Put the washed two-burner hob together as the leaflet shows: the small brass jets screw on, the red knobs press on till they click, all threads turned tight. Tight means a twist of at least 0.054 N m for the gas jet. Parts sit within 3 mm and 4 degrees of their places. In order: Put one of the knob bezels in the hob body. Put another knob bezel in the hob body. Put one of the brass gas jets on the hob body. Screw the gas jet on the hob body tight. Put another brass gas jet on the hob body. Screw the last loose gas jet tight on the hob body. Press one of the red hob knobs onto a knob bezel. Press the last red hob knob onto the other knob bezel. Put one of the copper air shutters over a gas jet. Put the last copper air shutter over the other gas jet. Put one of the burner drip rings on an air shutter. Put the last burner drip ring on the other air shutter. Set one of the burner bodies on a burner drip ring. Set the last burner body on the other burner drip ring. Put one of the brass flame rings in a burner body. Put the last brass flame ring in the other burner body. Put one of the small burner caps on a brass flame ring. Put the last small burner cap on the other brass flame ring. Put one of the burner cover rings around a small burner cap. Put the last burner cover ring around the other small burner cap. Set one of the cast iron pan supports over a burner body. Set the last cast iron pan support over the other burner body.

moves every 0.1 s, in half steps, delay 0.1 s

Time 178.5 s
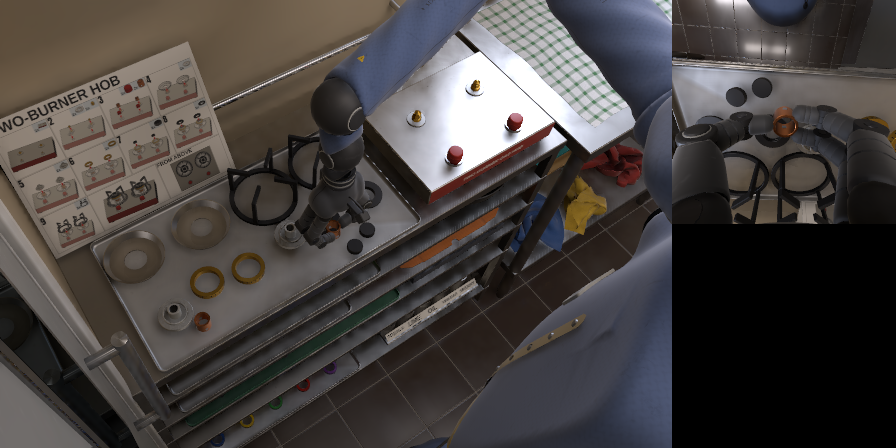C558 R511788428500600500418500443020t500477658i515519660m485520660e587659495

R566470579e614476528
R568476578e612484522
R566476579e613484518
R566480579e608490511
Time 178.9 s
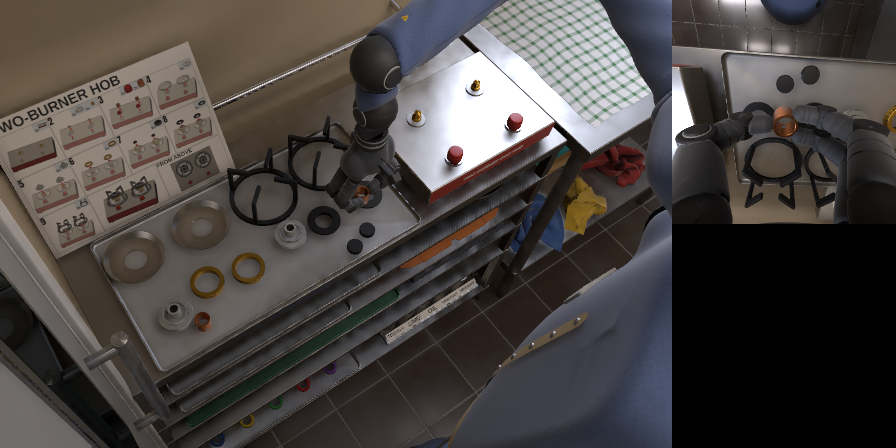C558 R527780447499600500418499443020t500477658i515519660m485520660e611653501

R569482580e611492508
R569482582e612494504
R569484580e602496498
R567486581e604498496
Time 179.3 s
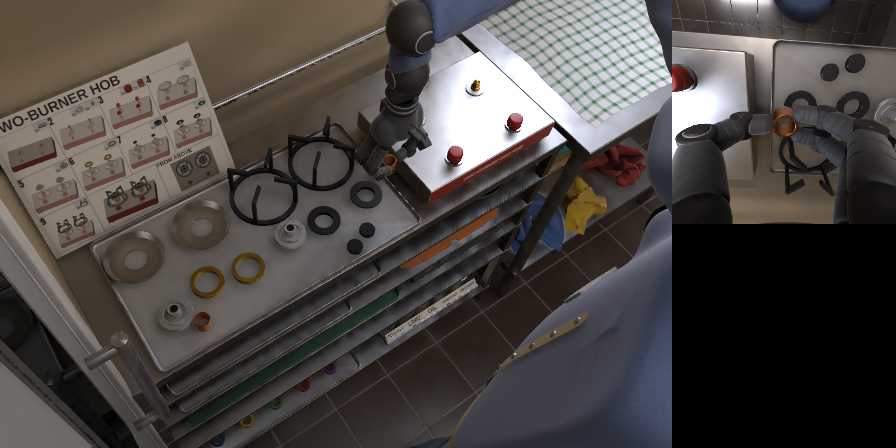C558 R541777465499600500418499443020t500477658i515519660m485520660e634651502

R567486583e597500491
R570488580e592502488
R569488580e591504486
R569488582e585506484
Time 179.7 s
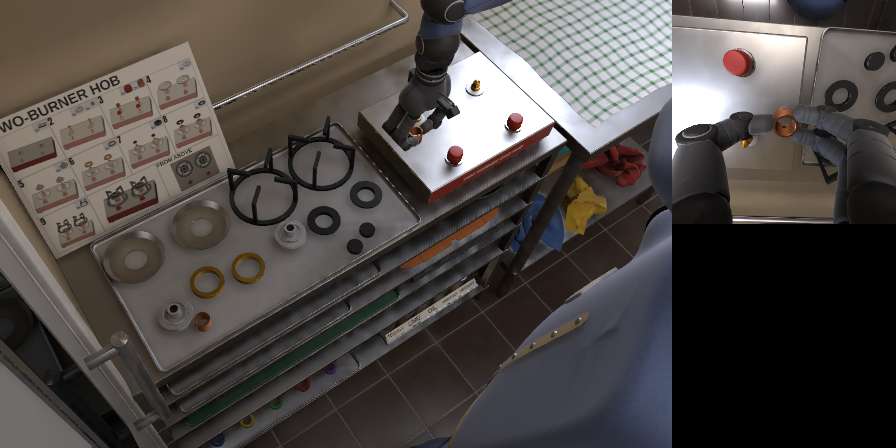C558 R556775482500600499418499443020t500477658i515519660m485520660e655651501

R571490582e582508482
R569492582e576510482
R569494580e563508481
R569494582501500498500e559508482
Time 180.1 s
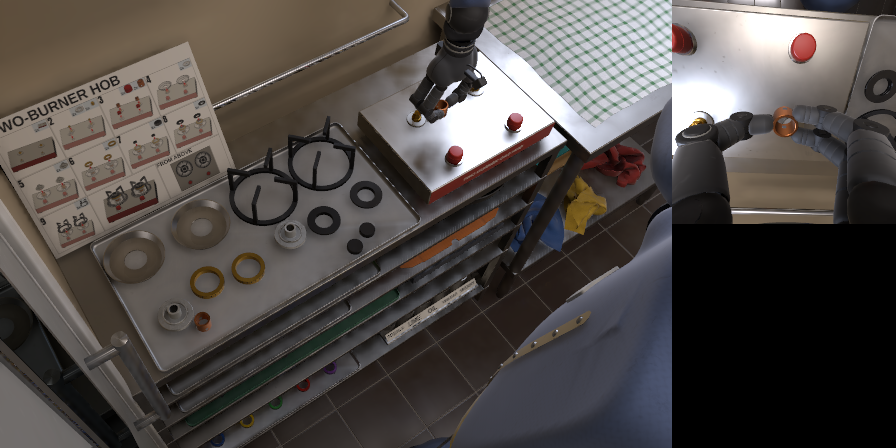C558 R570773500499600499418499443020t500477658i515519660m485520660e673652497

R569494580e557512482
R569494580e552508484
R566500577e539506484
R555502565
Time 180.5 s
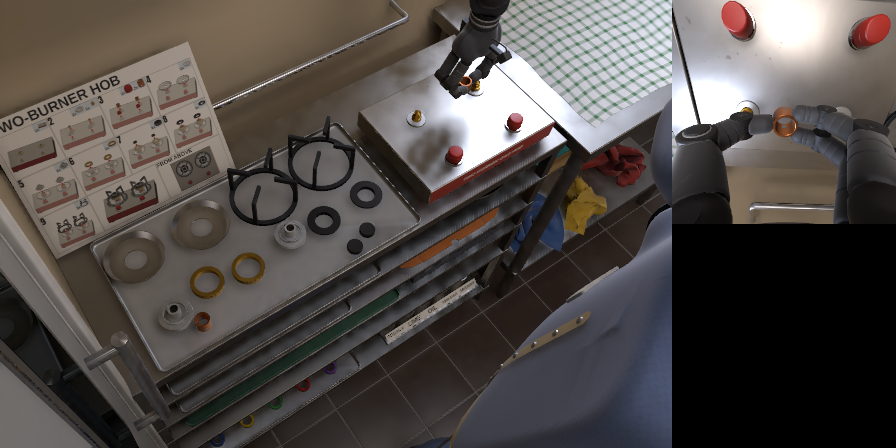C558 R585773517500600499418499443020t500477658i515519660m485520660e685653493

R542508547
R523508525m500492496
R508514506
R500508498
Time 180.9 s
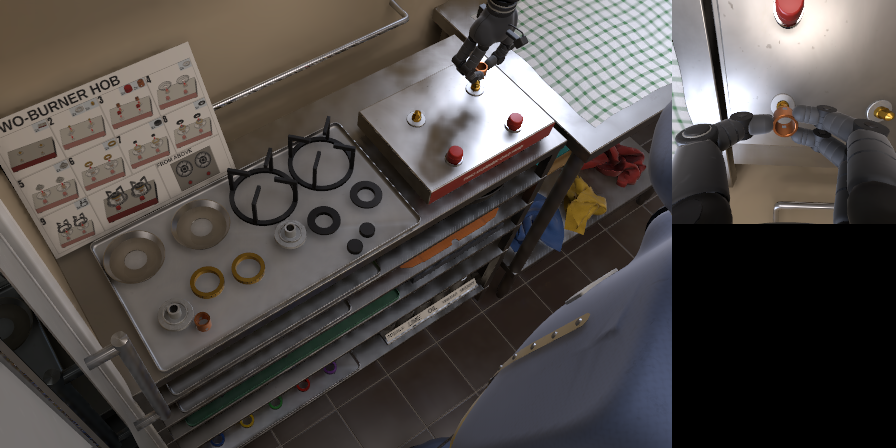C558 R594775529500600499418499443020t500477658i515519660m485520660e690655491

hold
R499496496502500500500
hold
R501498498
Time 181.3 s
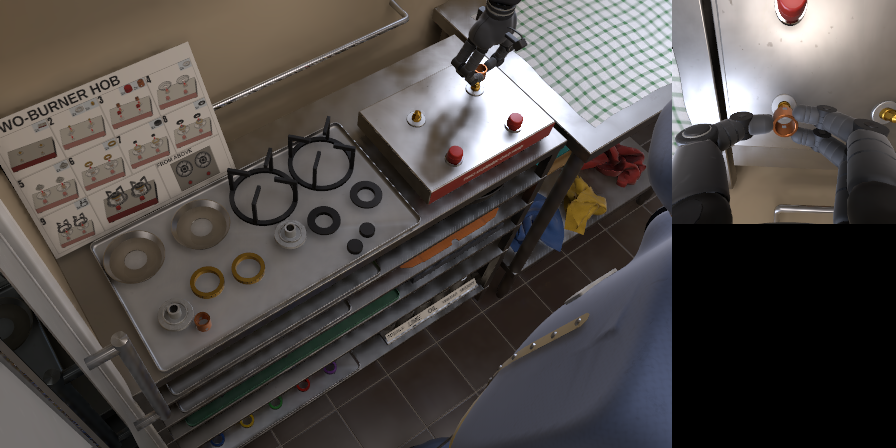C558 R594777529500600500418500443020t500477658i515519660m485520660e689655491

R501506498
R501514496
R499520496
R499522496
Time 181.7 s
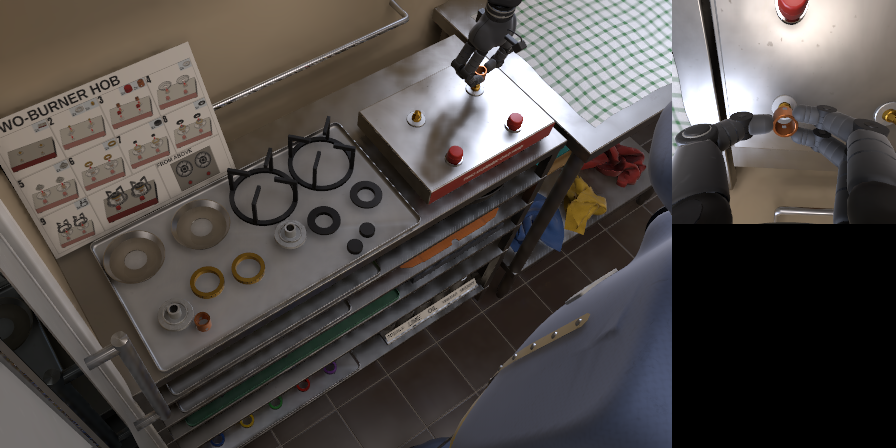C558 R595778529500600500418500443020t500477658i515519660m485520660e689656491

R499520496
R501516496
R501512496
R501510496
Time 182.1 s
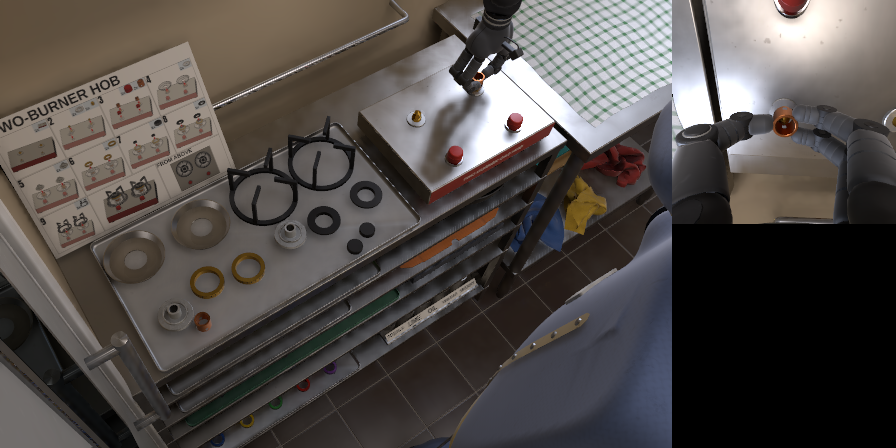C558 R594783529501600500418500443020t500477658i515519660m485520660e688657492

R499506496
R500504498
hold
hold
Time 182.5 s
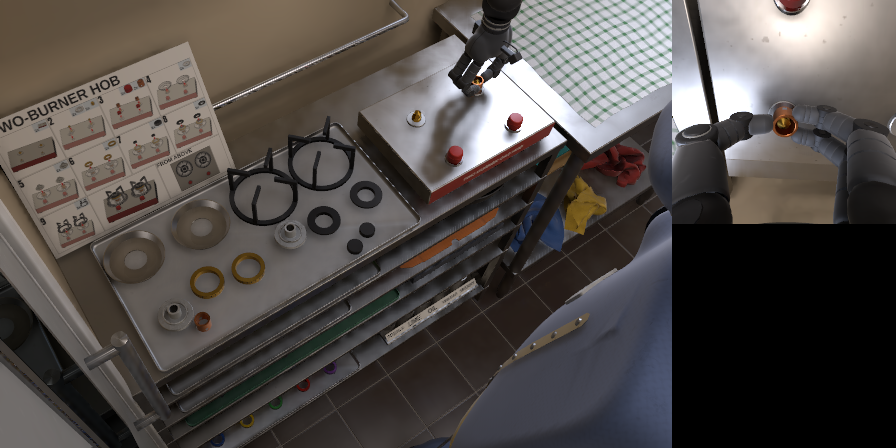C558 R594786529500600500418500443020t500477658i515519660m485520660e687658492

Rt500504499i500496498m500494497
Rt500501500i500498500m500498499
Rt500499500i500501500m500501500
Rt500498500i500502500m500502500
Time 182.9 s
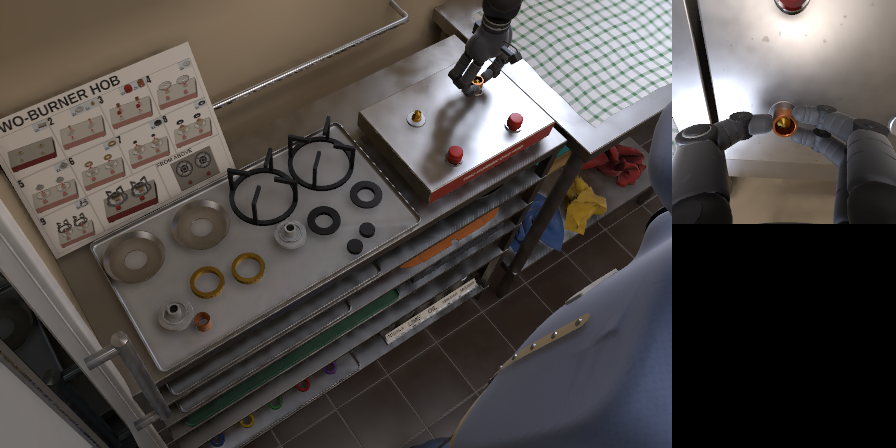C558 R594786529500600500418500443020t500476659i515519660m485520660e688658492

Rt500497499i500504500m500504500
Rt500496500i500504500m500504500
Rt500497500i500504500
Rt500499500i500504500m500503500
